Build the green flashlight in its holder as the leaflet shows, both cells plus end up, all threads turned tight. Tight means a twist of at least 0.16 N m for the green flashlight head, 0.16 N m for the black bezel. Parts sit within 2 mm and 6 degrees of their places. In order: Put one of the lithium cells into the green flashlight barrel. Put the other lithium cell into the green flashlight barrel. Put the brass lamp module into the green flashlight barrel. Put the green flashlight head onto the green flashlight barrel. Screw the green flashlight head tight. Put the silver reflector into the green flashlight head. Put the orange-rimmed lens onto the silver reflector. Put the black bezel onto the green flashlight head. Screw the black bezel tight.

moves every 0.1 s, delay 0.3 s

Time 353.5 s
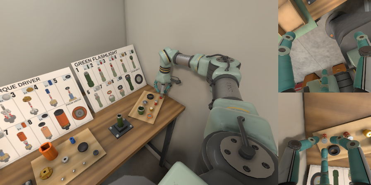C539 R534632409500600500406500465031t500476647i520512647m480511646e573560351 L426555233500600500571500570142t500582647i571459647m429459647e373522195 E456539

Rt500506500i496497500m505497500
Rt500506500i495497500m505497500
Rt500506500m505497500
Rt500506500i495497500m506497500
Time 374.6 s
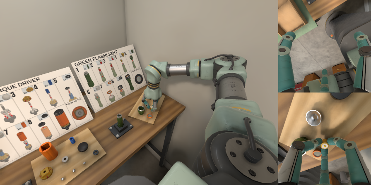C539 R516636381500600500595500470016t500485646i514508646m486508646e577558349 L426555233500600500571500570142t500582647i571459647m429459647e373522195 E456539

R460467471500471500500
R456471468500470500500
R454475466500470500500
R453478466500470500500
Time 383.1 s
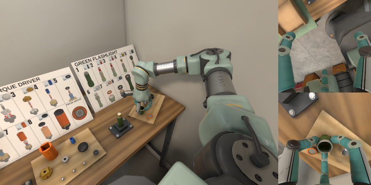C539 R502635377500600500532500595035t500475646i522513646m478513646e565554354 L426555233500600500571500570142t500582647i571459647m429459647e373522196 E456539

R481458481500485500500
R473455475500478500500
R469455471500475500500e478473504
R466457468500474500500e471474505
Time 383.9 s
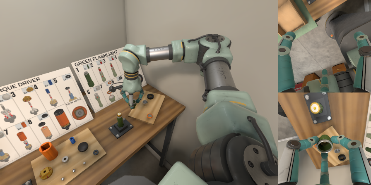C539 R489612365500600500499500600035t500476646i522513646m477513646e560544355 L426555233500600500571500570142t500582647i571459647m429459647e373522196 E456539

R479503479500486500500
R488506487500491500500
R494505493
hold
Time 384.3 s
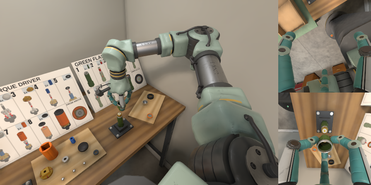C539 R478606355500600500473500596035t500476646i522513646m477513646e549538356 L426555233500600500571500570142t500582647i571459647m429459647e373522196 E456539

hold
hold
hold
hold
R501499500
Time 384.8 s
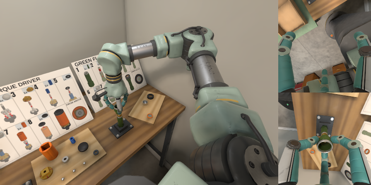C539 R476608353500600500467500594035t500476646i522513646m477513646e545538357 L426555233500600500571500570142t500582647i571459647m429459647e373522196 E456539

hold
Rm517491492
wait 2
R501501498t500509497i489492495m512494495
R501503498
R501505498
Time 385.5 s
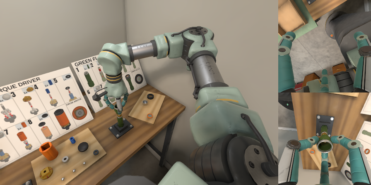C539 R476608353500600500467500595035t500476646i522513646m478513646e545538357 L426555233500600500571500570142t500582647i571459647m429459647e373522196 E456539

R501504498i489493495
R501505498
R501505498
R501507499
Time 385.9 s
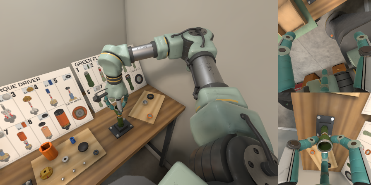C539 R476609353500600500467500595035t500475647i522512646m478513646e545539357 L426555233500600500571500570142t500582647i571459647m429459647e373522196 E456539

R501507499
R501507499
R500506499
R500504499
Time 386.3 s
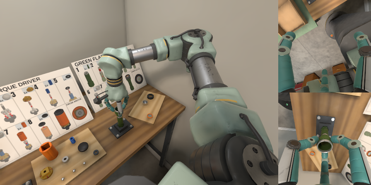C539 R476612353500600500467500595035t500475647i522512646m478513646e545540357 L426555233500600500571500570142t500582647i571459647m429459647e373522196 E456539

hold
Rt500510496i488493495m512493495
Rt500512496i486492494m514492494
Rt500513495i484491493m516491493
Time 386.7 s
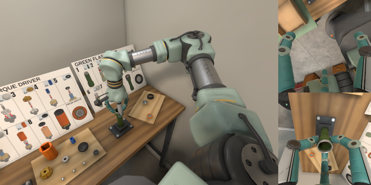C539 R476614353500600500467500595035t500475647i523512646m478513646e545541357 L426555233500600500571500570142t500582647i571459647m429459647e373522196 E456539

Ri484490492m516490492
R501500499500513500500i485491493m515491493
R501500499500535500500t500512496
R500500499500557500500t500511496i486492494m514491494
R500500499500569500500m513491494
R500500499500573500500i487493495
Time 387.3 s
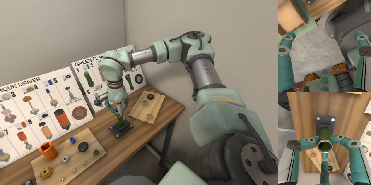C539 R476614353500600500470500595035t500475646i522512646m478513646e545542357 L426555233500600500571500570142t500582647i571459647m429459647e373522196 E456539

R501500499500573500500m513492495
R501500499500573500500
R501500499500574500500
R501500499500574500500
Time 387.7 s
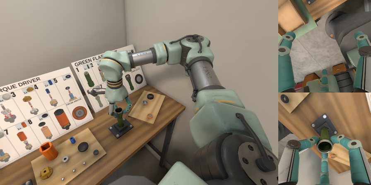C539 R476614353500600500540500592035t500475647i522512646m478513646e545545358 L426555233500600500571500570142t500582647i571459647m429459647e373522196 E456539

R501500499500574500500t500510496m512492494
R501500499500574500500
R501500499500574500500
R501500499500574500500m512492495
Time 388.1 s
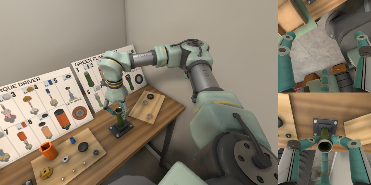C539 R476614353500600500598500519035t500475647i523512646m478513646e546548358 L426555233500600500571500570142t500582647i571459647m429459647e373522196 E456539

R501500499500574500500e499510501
R501500499500574500500
R501500499499573500500
R501500499499573500500
